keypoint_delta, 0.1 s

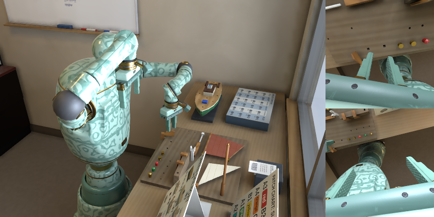R -127 522 985, 0 100 0, -33 0 -95, 110. L 34 819 1229, -1 100 0, -69 0 -72, 30. Base. Camera 1800, 0 50 87, 100 1 0

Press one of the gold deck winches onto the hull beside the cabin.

R500500500 L474519454498500501502500498 B500500500
